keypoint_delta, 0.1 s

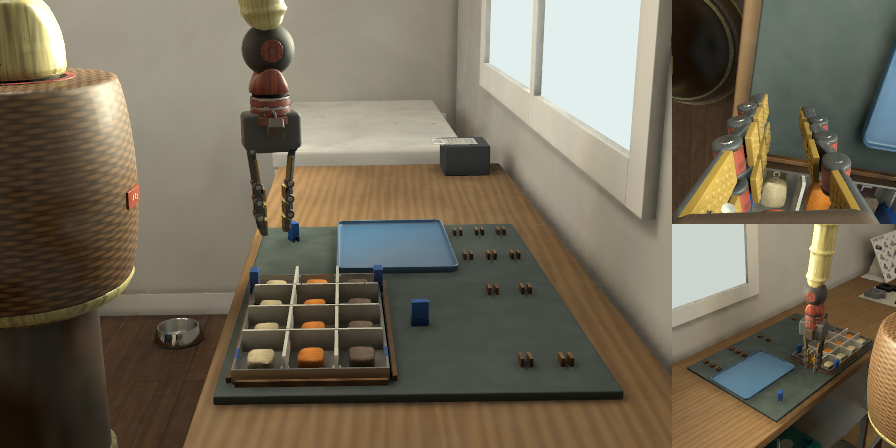R -110 391 1377, 0 100 -1, 98 1 22, 26. Camera 487, -1 28 96, 100 2 0

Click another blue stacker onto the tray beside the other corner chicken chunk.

R508501552503500497500499505
